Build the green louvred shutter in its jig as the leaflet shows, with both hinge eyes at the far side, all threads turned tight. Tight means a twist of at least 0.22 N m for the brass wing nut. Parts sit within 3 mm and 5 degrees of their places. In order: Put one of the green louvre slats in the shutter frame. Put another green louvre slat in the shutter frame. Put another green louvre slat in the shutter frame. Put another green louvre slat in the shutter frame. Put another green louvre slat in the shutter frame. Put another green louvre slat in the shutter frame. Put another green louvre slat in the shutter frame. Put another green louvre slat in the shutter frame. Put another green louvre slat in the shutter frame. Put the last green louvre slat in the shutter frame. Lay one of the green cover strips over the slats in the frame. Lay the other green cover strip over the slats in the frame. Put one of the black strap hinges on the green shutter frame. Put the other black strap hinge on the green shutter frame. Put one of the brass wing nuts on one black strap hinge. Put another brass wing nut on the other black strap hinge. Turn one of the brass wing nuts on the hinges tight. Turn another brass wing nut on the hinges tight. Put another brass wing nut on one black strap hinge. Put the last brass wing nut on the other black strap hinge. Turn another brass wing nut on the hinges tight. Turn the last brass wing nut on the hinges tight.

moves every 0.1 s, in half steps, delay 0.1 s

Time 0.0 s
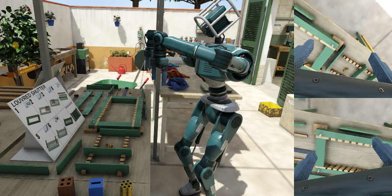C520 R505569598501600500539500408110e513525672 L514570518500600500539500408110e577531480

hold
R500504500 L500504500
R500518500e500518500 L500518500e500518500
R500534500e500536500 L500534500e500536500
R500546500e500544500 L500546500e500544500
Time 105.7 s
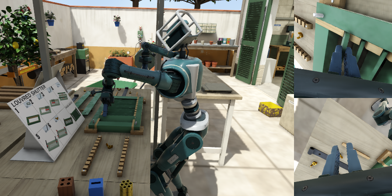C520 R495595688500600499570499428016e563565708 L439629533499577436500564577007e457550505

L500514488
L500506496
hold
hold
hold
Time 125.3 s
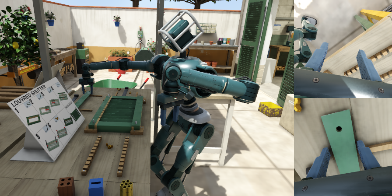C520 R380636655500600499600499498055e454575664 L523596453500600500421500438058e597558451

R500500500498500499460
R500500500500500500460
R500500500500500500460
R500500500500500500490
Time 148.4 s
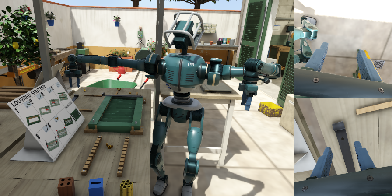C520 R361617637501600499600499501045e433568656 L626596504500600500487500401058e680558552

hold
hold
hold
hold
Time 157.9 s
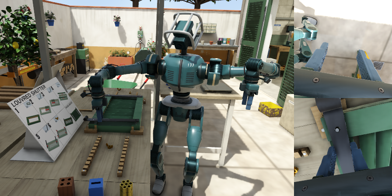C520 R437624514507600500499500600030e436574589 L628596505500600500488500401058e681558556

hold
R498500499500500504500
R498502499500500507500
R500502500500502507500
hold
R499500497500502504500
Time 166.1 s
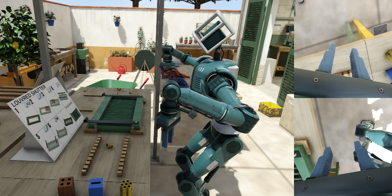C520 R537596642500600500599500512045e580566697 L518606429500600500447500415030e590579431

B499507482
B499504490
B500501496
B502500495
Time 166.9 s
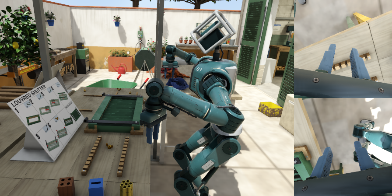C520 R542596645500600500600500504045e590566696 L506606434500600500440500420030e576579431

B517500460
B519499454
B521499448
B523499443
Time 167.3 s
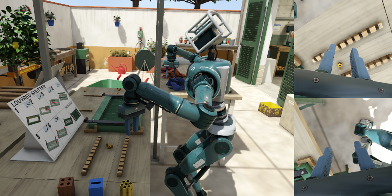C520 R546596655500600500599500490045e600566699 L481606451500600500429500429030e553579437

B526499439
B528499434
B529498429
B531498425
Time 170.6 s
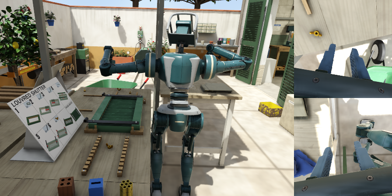C520 R630596698500600500519500402045e688566658 L416606701500600500412500547030e423579631

L440506479500472500500
L414508471500460500500
L397512468500452500500
L392518465499448502500
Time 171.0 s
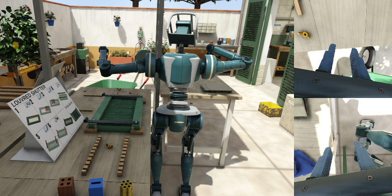C520 R630596698500600500519500402045e688566658 L403607697500600500404500528030e424580630

L390528464499448502500
L394538466499452502500
L405554470499458502500
L422564477501464503500
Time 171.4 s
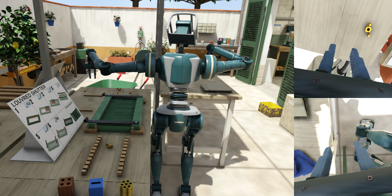C520 R630596698500600500519500402045e688566657 L380613690501600500401501490030e423577631

L444558483501474503500
L468544491501486503500
L486526496501494503500
hold
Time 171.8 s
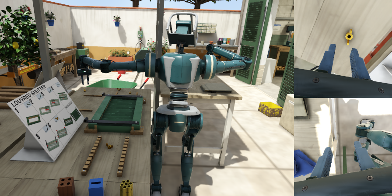C520 R630596698500600500519500402045e688566657 L367625686500600500405500470030e423574635

hold
hold
L498506496
L496516491500498500500
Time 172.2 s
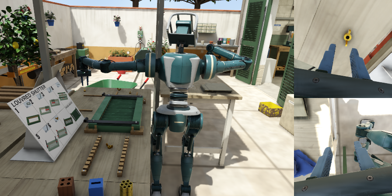C520 R630596698500600500519500402045e688566658 L367626686500600500405500469030e423575635

L498528485
L497536482500498500500
L497538486500498500500
L497534493500498500500e499508502
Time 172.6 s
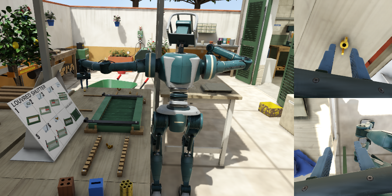C520 R630596698500600500519500402045e688566658 L366633682500600500405500468030e423576633

L499526497
L500518500
L500510500
hold
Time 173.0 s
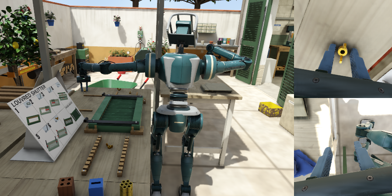C520 R630596698500600500519500402045e688566658 L365639682500600500405500467030e423577633

hold
L500500500500500500470
hold
hold
hold
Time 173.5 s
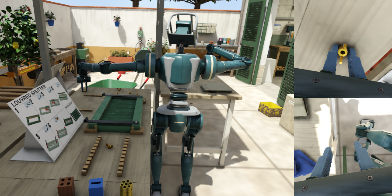C520 R630596698500600500519500402045e688566658 L365639682500600500405500467018e423577633

hold
hold
R510502511500500500486 L500490500
R520508520 L502480501
R531516529 L506460502500506500500
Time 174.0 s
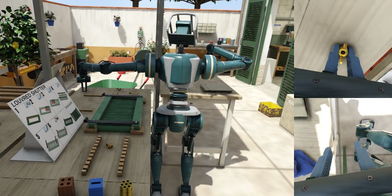C520 R630596699500600500519500402042e688566658 L365638682500600500405500467017e423577633

R534520536 L508442503500516500500
R528518527 L517430506498534499500
R516514515 L529428511498550499500
R506506506 L535438513500562500500e503510492
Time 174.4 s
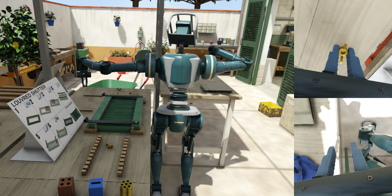C520 R637600705500600500519500402031e689568656 L368626683500600500402500481017e423577631

R501502503 L539450513500572500500
L543460518500578500500
L544468516498578499500
L543472518498576499500
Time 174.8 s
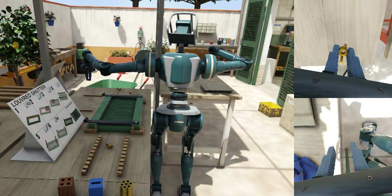C520 R638601706500600500519500402031e689567655 L376614686499600500406499533017e423578629

L541476517500578500500e499502497
L541478517501578498500e501506498
L542482515499576497500e501502498
L543484518500578500500
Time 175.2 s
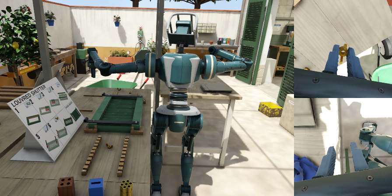C520 R638601706500600500519500402031e689568656 L385609689499600500435499576017e423578628

L541484517500578500500
L542484515500576500500
L542486515500576500500
L541488517498578499500
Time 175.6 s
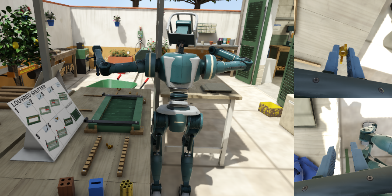C520 R638601706500600500519500402031e689568656 L395605693499600500497500600017e423577628

L541488517501578498500
L543488518501578498500
L541490517500576500500
L541490517500576500500
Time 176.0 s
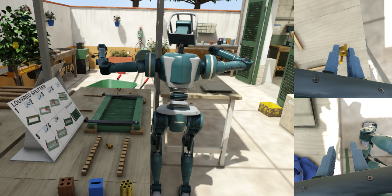C520 R638601706500600500519500402031e689568656 L405602696499600500554500584017e423576628

L542492515500578500500e500502512
L544492516500578500500
L543492518500578500500
L541492517498576499500
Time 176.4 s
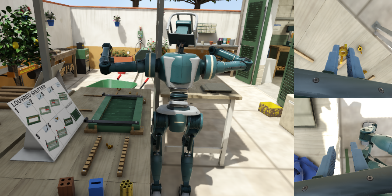C520 R638601706500600500519500402031e689568656 L414600700499600500592501539017e423575631

L541492517498576499500
L542494515501578498500
L542494515501578498500
L541494517500578500500
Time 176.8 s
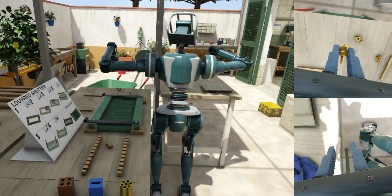C520 R638601706500600500519500402031e689568656 L424599703499600500598501480017e423573633

L541494517500576500500
L542496515498576499500
L541494517500578500500
L541496517500578500500
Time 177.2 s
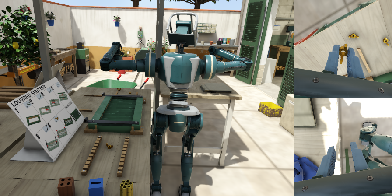C520 R638601706500600500519500402031e689568656 L434598707499600500570500428017e423571638

L542496515500578500500
L541496517501576498500
L543496518499576497500
L542496515498576499500
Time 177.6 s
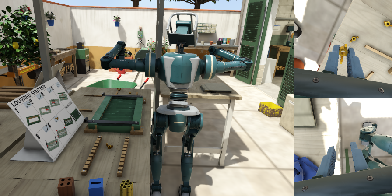C520 R638601706500600500519500402031e689568656 L443597710499600500517501401017e423568642

L542498515500578500500
L542498515500578500500
L541498517500578500500
L543498518500578500500e508478524
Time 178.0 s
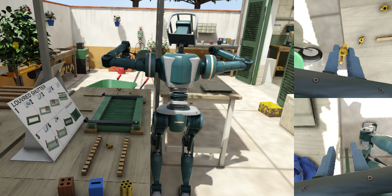C520 R638601706500600500519500402031e689568656 L453596714500600500458500409017e424566649

L541498517500576500500e507474523
L538496515501570498500e507482523
L533500511500562500500e507490523
L524500511500544500500e505490518
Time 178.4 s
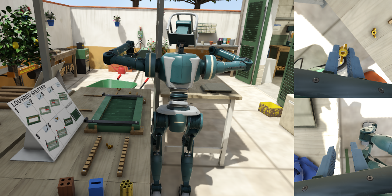C520 R638601706500600500519500402031e689568656 L462596717500600500416500446017e425562654

L513500506500524500500
L506500502500510500500
hold
hold
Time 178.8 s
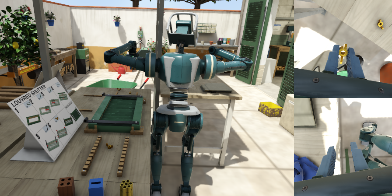C520 R638601706500600500519500402031e689568656 L465596719499600500406499467017e426560657

L500500500500500500500
B500500501
B498500506
B496499516
L498498499 B493498527
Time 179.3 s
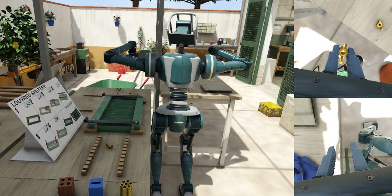C520 R637601707500600500520500402031e688568656 L465596718499600500406499467017e426560656

B490497538
B487497548
B485496557
B483496563
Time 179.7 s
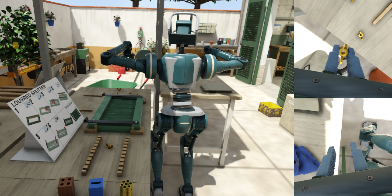C520 R626601711500600500532500405031e685568666 L454596699499600500411499454017e424560637

B482495569
B481494574
B480494576
B479494577
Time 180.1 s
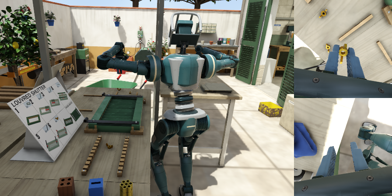C520 R607601716500600500552500415031e675568684 L442596667499600500423500436017e426560601

B480494576
B481495574
B482495569
B484495563
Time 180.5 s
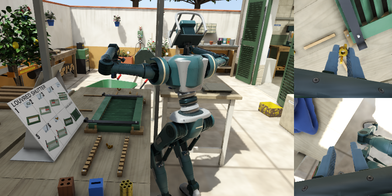C520 R589601716500600500569500427031e659568701 L437596635499600500438500422017e437560562

B486496555
B488497546
B490498537
B493498528
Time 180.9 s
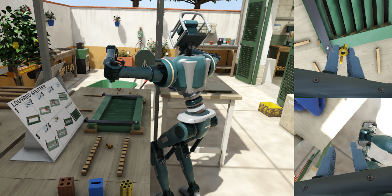C520 R573601714500600500581500441031e646568711 L439596605499600500454500411017e451560535

B496499516
B498500507
B499502507
B498504517
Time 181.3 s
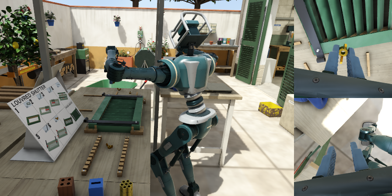C520 R569601713500600500584500445031e641568714 L440596598499600500458499409017e457560527

B497506530
B495508541
B494510551
B493512559
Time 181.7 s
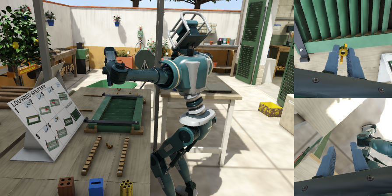C520 R556601708500600500589500454031e630568717 L439596581500600499467499406017e462560515

B492513565
B492514570
B491515575
B491515577
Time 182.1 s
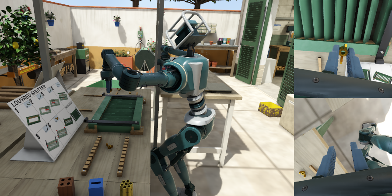C520 R532601696500600500596500473031e604568719 L444596547500600499487499401017e479560488

B491515576
B491515575
B491514571
B492513567
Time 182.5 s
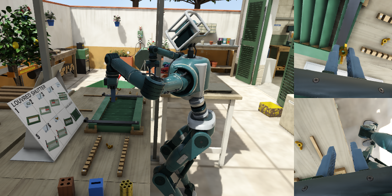C520 R508601675500600500600500496031e572568715 L457596510500600500511500401017e505560461

B493512560
B494510552
B495508542
B497506532
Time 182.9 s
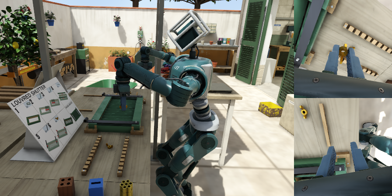C520 R494601657500600500599500514031e548568706 L473596485500600500528500404017e530560445

B498505522
B499502511
hold
hold
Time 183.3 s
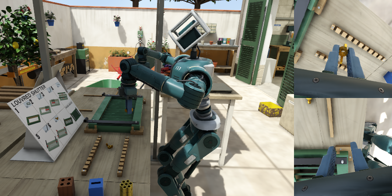C520 R490601650500600500598500520031e540568702 L479596478500600500534500406017e540560440

hold
hold
hold
hold
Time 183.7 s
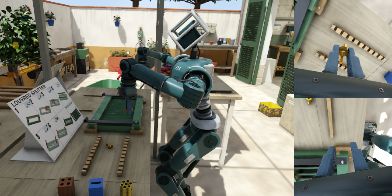C520 R490601651500600500598500520031e540568702 L478596478500600499533499406017e540560440

R489502510
R474504522
R454512539
R436524556
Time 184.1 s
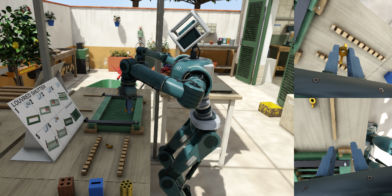C520 R486602654500600500598500520031e540568702 L478596478500600499533499406017e540560440

R429542564
R427556563
R438574553
R453584541
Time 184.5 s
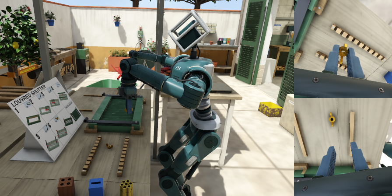C520 R472610666501600499598499519031e536571701 L478596478500600499533499406017e540560440

R471576527
R486556515
R494530506
hold
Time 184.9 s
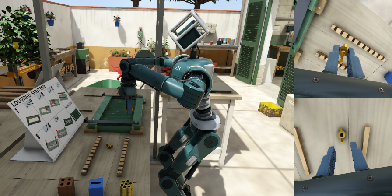C520 R465626672501600499598500519031e535575700 L478596478500600499534499406017e540560440

hold
hold
R500508504500506500500
R497516508500512500500
R498528511500516500500
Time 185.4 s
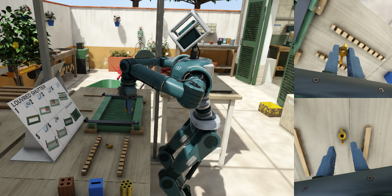C520 R465627673500600499598500518031e535575700 L478596478500600499534499406017e540560440

R498536511500518500500
R499540509500514500500
R500534504500508500500e500500500
R499526502
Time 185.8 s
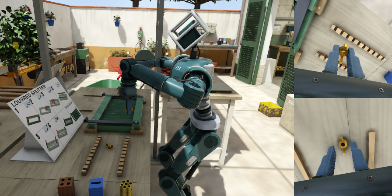C520 R464634675500600499600500506031e535577700 L478596478500600499533499406017e540560440

R499516502
hold
hold
R501500498500500500469
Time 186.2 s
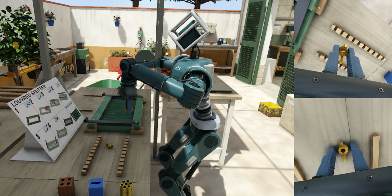C520 R464639675500600499600500504031e535577700 L478596478500600499533499406017e540560440

hold
R500500500
hold
hold
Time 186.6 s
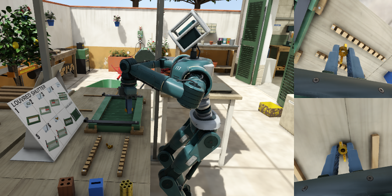C520 R464639675500600499600500504017e535577700 L478596478500600499533499406017e540560440

hold
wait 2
R500492500 L496500502500490500500
R498480499 L490500508500478500500
R495462492500496500500 L481500514500462500500
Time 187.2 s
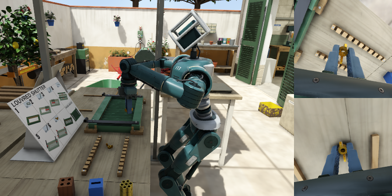C520 R464638675500600499600500504017e535577700 L478596479500600499536499407017e540560440

R490446482500492500500 L474502519500444500500
R478436460500482500500 L469502523500430500500
R464440437501472498500 L467502526499426502500
R454452416501464498500 L466502528499422502500e465480518
